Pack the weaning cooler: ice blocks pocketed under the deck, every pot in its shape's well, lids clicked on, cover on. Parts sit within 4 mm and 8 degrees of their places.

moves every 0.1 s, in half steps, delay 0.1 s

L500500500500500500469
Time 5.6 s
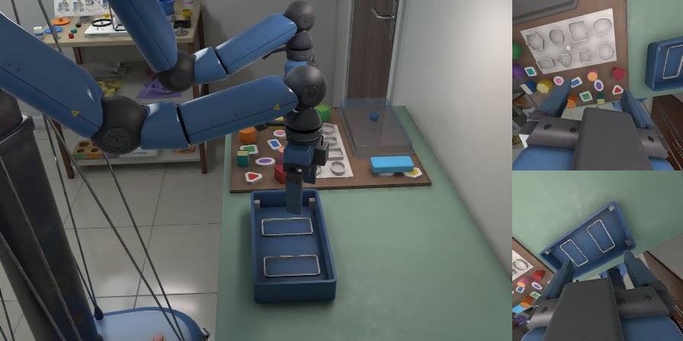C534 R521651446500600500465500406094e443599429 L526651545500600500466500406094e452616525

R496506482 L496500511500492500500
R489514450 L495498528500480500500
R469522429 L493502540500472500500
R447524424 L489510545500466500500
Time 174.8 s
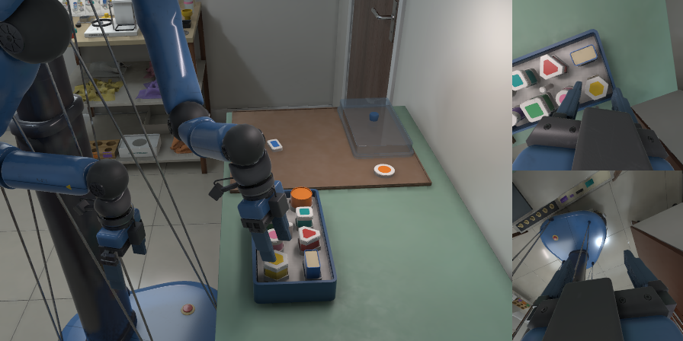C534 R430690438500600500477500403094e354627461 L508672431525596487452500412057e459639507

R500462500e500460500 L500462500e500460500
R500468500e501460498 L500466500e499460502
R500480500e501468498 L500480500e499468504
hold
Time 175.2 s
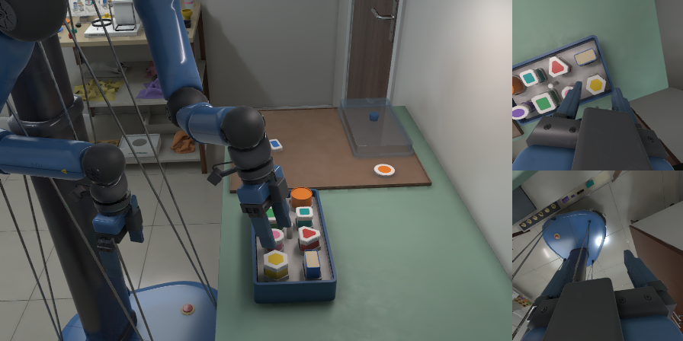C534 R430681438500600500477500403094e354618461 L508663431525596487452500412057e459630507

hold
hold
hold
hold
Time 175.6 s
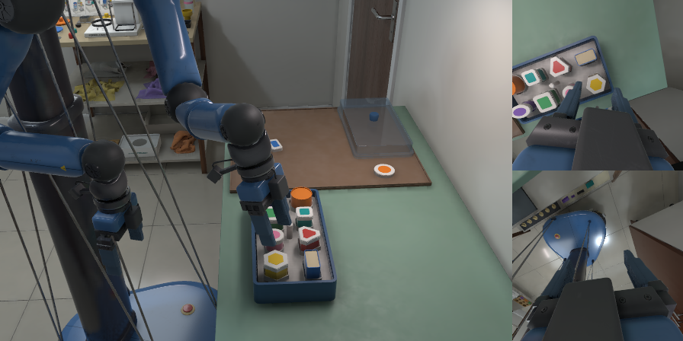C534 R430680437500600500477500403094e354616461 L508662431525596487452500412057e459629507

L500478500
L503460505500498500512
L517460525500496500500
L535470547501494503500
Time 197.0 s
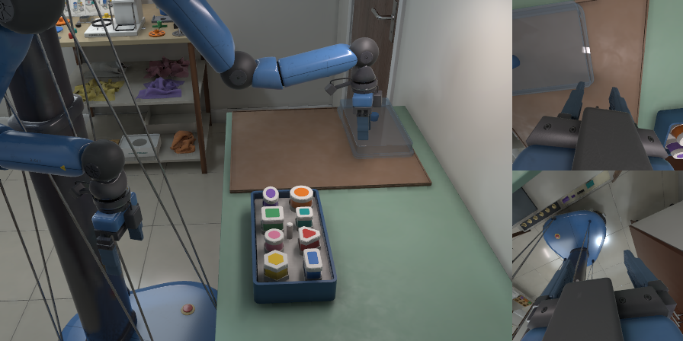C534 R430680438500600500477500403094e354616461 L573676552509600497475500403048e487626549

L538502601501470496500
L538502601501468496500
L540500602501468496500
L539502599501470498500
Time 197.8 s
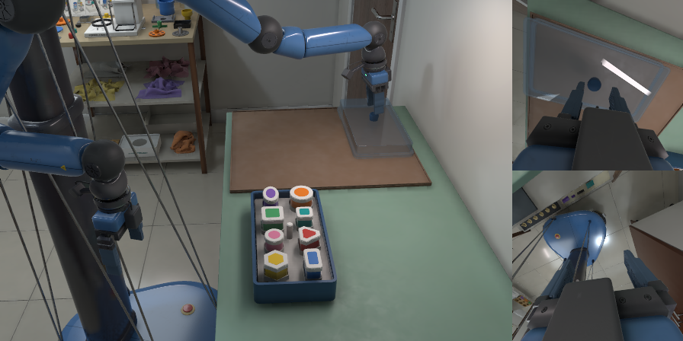C534 R430680438500600500477500403094e354616461 L588678591513599502517500401048e504610567

L500498500
hold
L500502500
L500520500
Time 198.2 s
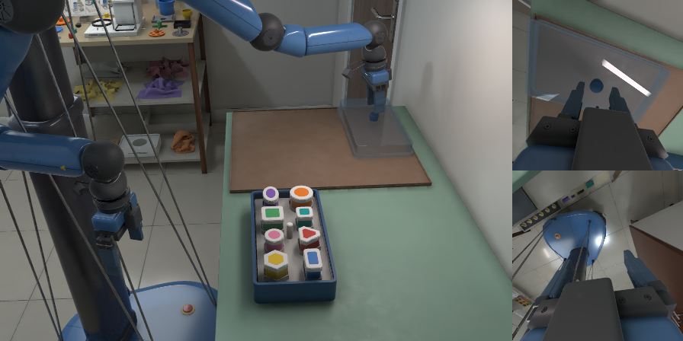C534 R430680438500600500477500403094e354616461 L588678592513599502517500401048e505608568

L499538502
L500542500501498498500
L500536500
L498522499
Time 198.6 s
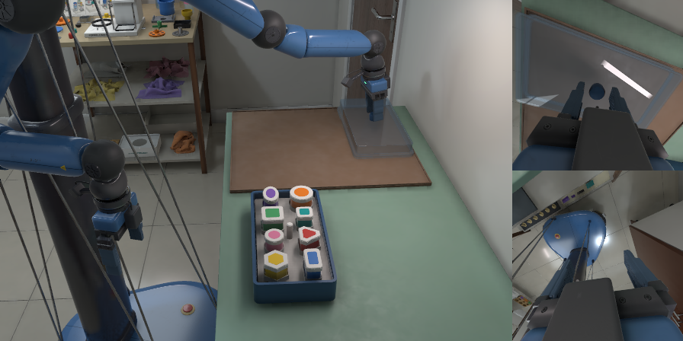C534 R430680438500600500477500403094e354616461 L588686592514599502518500402048e506607568

hold
L500500500
L500500500500500500470
hold
hold
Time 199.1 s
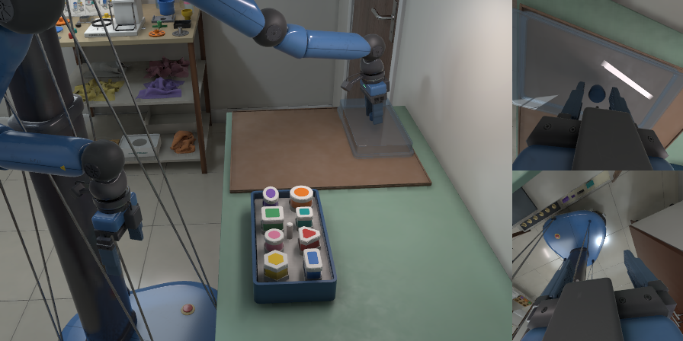C534 R430680438500600500477500403094e354616461 L588687592514599503518500402048e507606568

hold
hold
hold
hold
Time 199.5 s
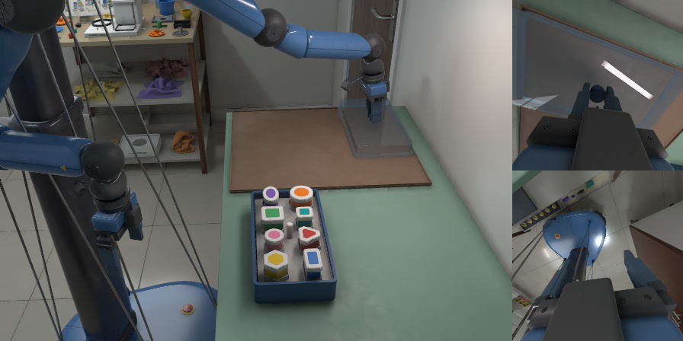C534 R430680438500600500477500403094e354616461 L588687592514599503518500402029e507606568

hold
L500480500
L501460498
L497438491
L487428477
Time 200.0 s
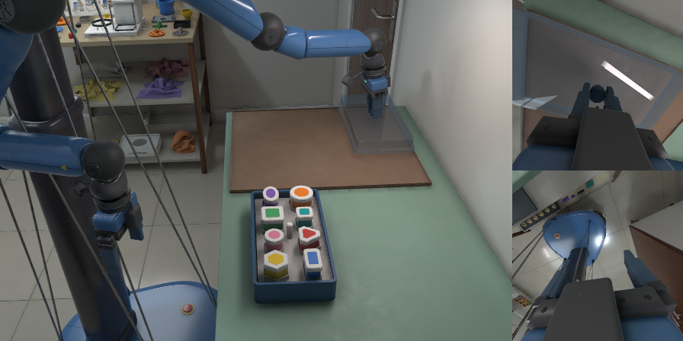C534 R430680438500600500477500403094e354616461 L588682592514599503518500402029e505608568

L473430453
L461440428
L453458413
L450476408499502502500
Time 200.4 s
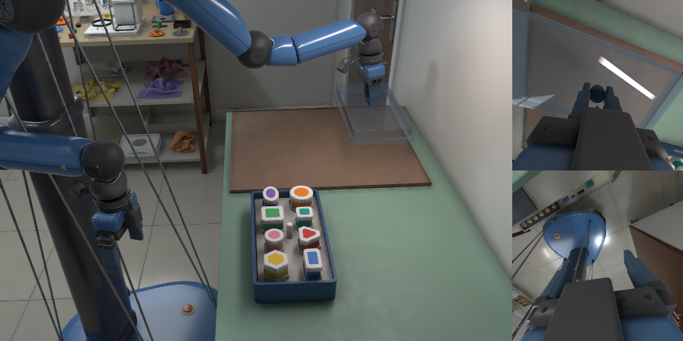C534 R430680438500600500477500403094e354616461 L582667580515599503518500402029e497618562

L449488405
L450494403
L448498403
L448500403
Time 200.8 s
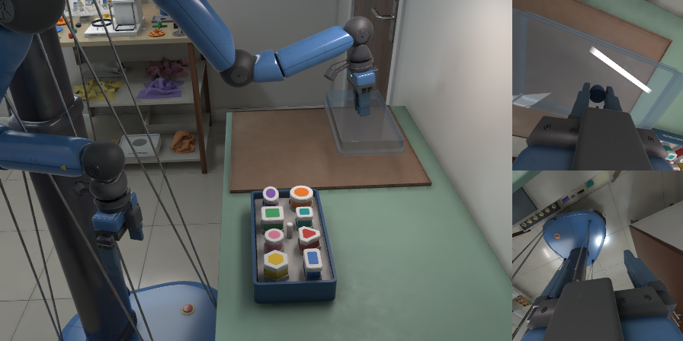C534 R430680438500600500477500403094e354616461 L571665559514599503517500401029e487627552

L448500403
L448500403
L448498403
L447498405
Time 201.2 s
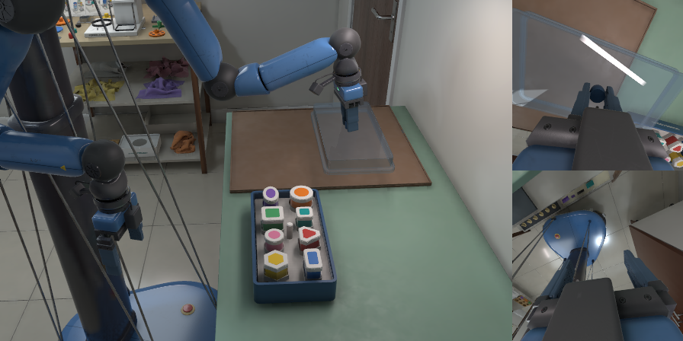C534 R430680438500600500477500403094e354616461 L559665538514599503517500401029e477632545

L447500405
L448500403
L448498403
L450498403
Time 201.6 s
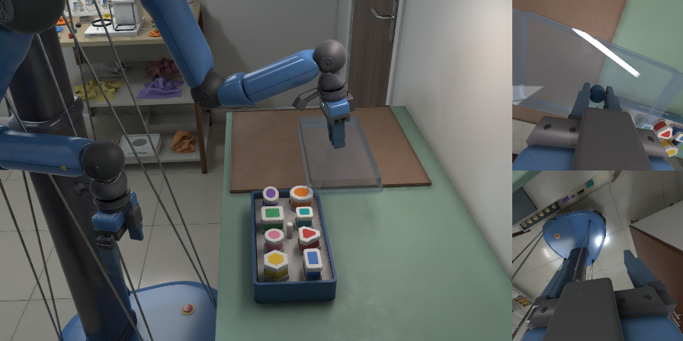C534 R430680438500600500477500403094e354616461 L547665517514599503517500401029e469635539

L450498403
L447498405
L447498405
L449498405
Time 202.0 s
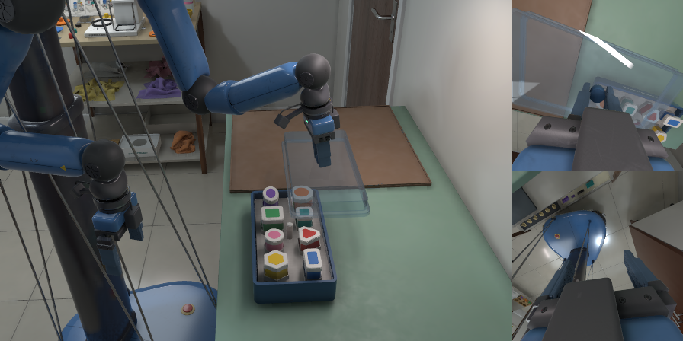C534 R430680438500600500477500403094e354616461 L536665497514599503517501401029e464636533

L450498403
L448498403
L447498405
L450498408
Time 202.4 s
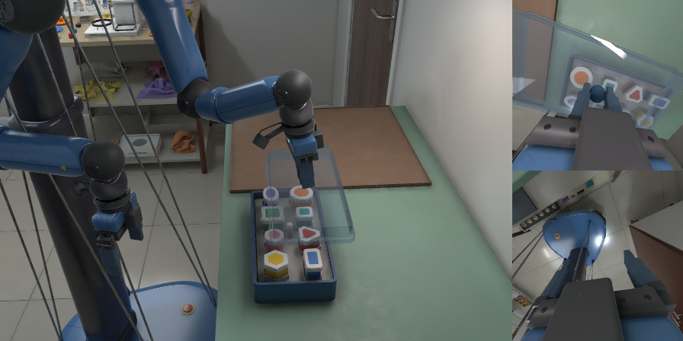C534 R430680438500600500477500403094e354616461 L525665476514599503517501401029e462635526

L459502421
L469506441
L483504469
L495500490
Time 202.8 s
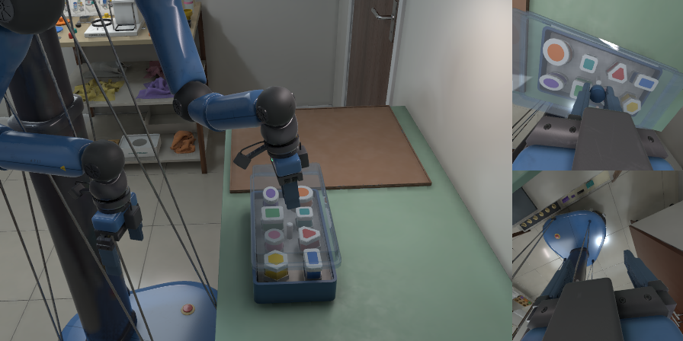C534 R430680437500600500477500403094e354616461 L516666460514599503517500401029e461633519

L500498500
hold
hold
hold
L500516500500498500500
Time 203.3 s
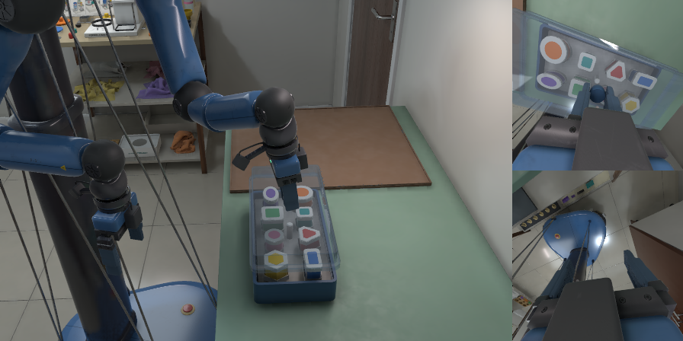C534 R430680438500600500477500403094e354616461 L516666460514599502517500401029e461633518

L499532502
L499536502
L500530500
L500524500
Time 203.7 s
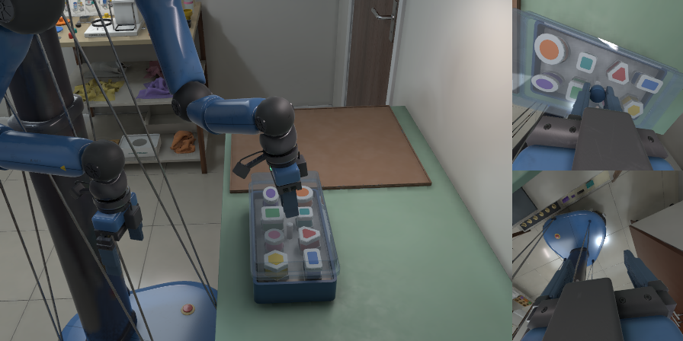C534 R430680438500600500477500403094e354616461 L516671460513599503518500402029e460633519

L498520499
L498514499
L500510500
hold
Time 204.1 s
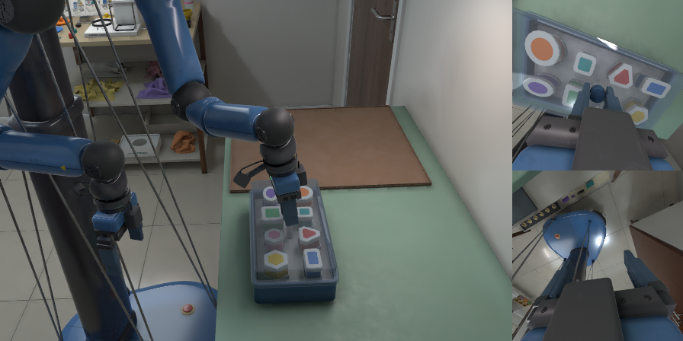C534 R430680438500600500477500403094e354616461 L516676460514599503518500402029e460634520

hold
hold
L499504502500500500521
hold
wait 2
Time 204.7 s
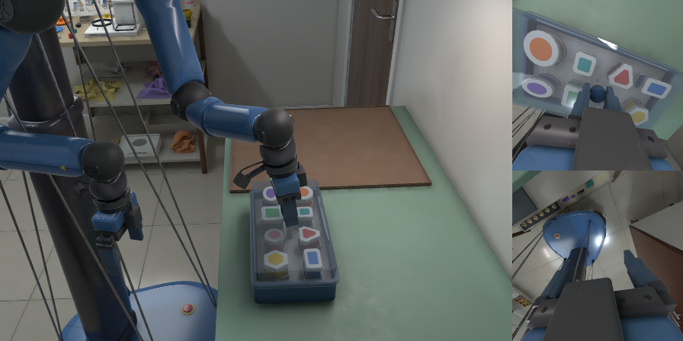C534 R430680438500600500477500403094e354616461 L516677460514599502518500402029e459634520

hold
hold
L499486502
L499458502
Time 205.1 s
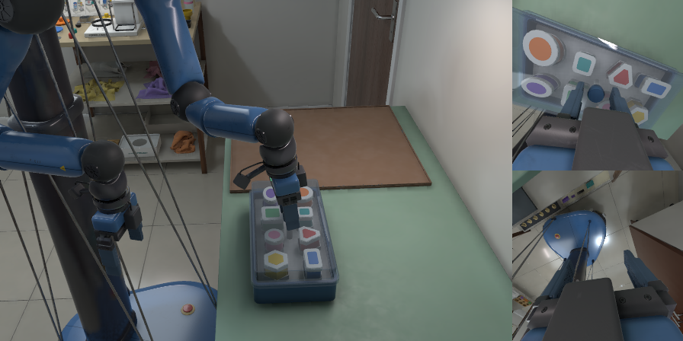C534 R430680437500600500477500403094e354616461 L516677460514599502518500402049e460634520

L495442509501506496540
L482452522501516490540
L475466530502524488540
L472470533502528486540
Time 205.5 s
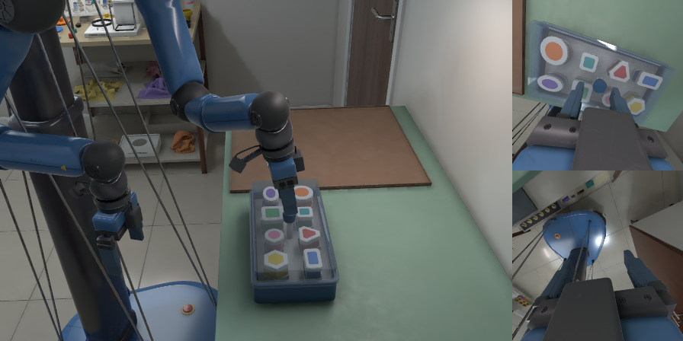C534 R430680438500600500477500403094e354616461 L514667462517598502512500401050e458635521

L478462529501530485540
L485450520499530485530
L489442513499528485500
L490438511499528485500
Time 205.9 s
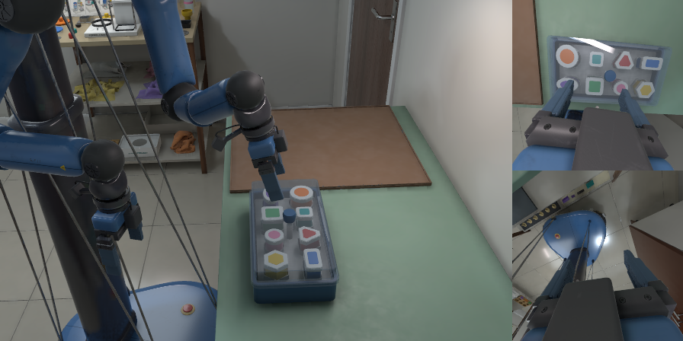C534 R430680438500600500477500403094e354616461 L510658468528596497490500401090e452638528

L487444515499528485500
L483452520496528486500
L480470523496526488500
L479492525497520491500
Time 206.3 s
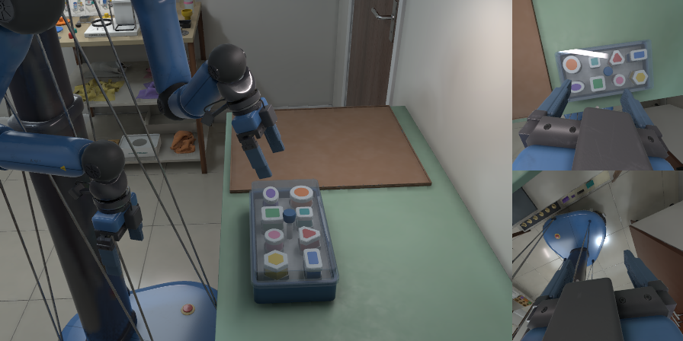C534 R430680437500600500477500403094e354616461 L507646472537592488469500405094e448639533

L483504520498514493500
L491502508
hold
hold
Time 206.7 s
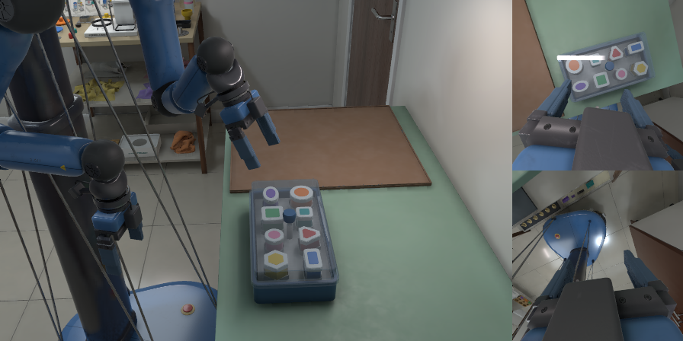C534 R430680438500600500477500403094e354616461 L503645476540590482458500409094e444640539

hold
hold
hold
hold
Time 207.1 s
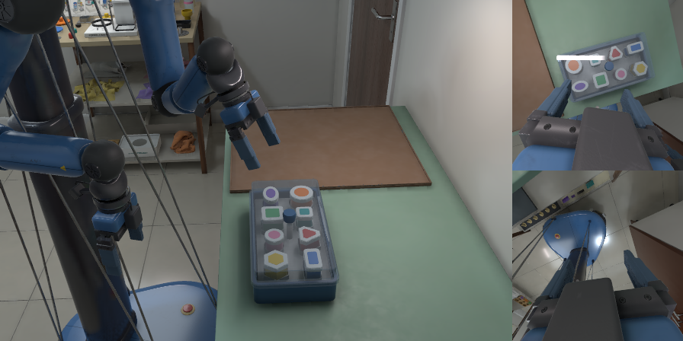C534 R430680438500600500477500403094e354616461 L503645475540590482458500409094e444640539

hold
hold
hold
hold
